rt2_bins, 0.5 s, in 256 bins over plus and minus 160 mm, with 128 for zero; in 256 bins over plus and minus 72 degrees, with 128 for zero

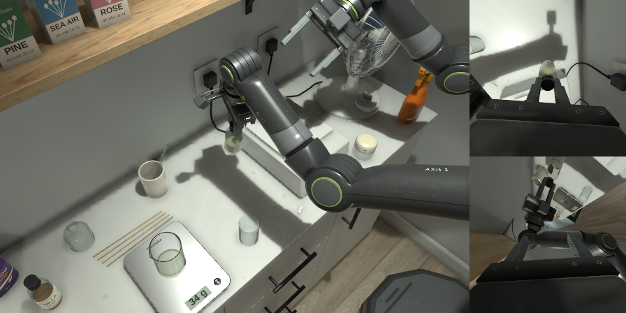R 618 228 381, 9 87 -48, -80 -23 -56, 80. L 696 348 197, 19 -8 -98, 92 -33 21, 25. Camera 196 775 868, 49 -41 -77, -66 -75 -1

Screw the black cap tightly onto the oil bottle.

0 128 128 128 128 128 128 70 145 135 78 135 146 132 218
